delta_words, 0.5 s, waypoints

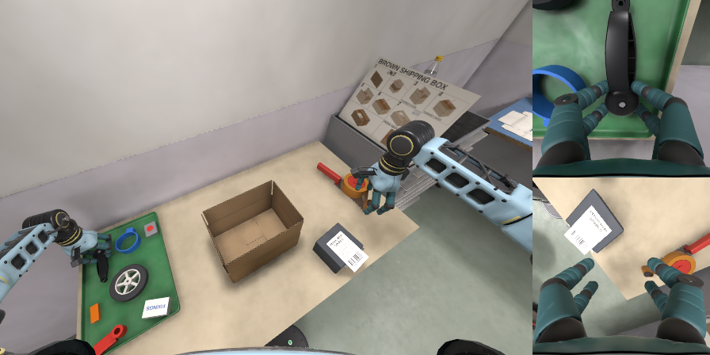R 308 489 334, 0 100 -1, 0 1 100, 69, tips 19 -43 131, 19 42 131, -19 43 131, -19 -43 131. L -590 708 248, 0 100 0, -86 0 -51, 25, tips 19 20 130, 19 -21 131, -19 -24 131, -19 27 132. Base. Head 0 50. Camera 730, 0 76 65, 100 0 0

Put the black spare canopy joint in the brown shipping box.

R right 0 open 1t500500500i500500500r500500500 L right 2 up 31 away 1 cw 1 close 20t499478489i500537478m500541476r500456474 B500500500
